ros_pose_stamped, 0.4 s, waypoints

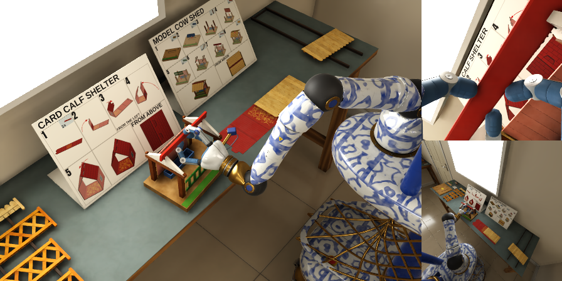R 517 478 169, 97 13 18, 18 3 -98, 31, tips 0 -25 133, 19 13 131, -19 13 132. Base. Camera -174 1122 1207, 44 -49 -75, -74 -67 0
pose: {position: {x: 0.5166, y: 0.4778, z: 0.1690}, orientation: {x: -0.479, y: 0.422, z: -0.503, w: 0.582}}
gripper: {position: 0.0308}
thumb: {thumb_x: 0.0000, thumb_y: -0.0248, thumb_z: 0.1327}
index: {index_x: 0.0188, index_y: 0.0127, index_z: 0.1313}
middle: {middle_x: -0.0186, middle_y: 0.0130, middle_z: 0.1317}
base: {forward: 0.0000, left: 0.0000, turn_left: 0.000}

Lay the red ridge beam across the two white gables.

pose: {position: {x: 0.5160, y: 0.4776, z: 0.1642}, orientation: {x: -0.479, y: 0.422, z: -0.503, w: 0.582}}
gripper: {position: 0.0144}
thumb: {thumb_x: 0.0000, thumb_y: -0.0210, thumb_z: 0.1314}
index: {index_x: 0.0168, index_y: 0.0099, index_z: 0.1299}
middle: {middle_x: -0.0166, middle_y: 0.0100, middle_z: 0.1302}
base: {forward: 0.0001, left: 0.0001, turn_left: 0.000}
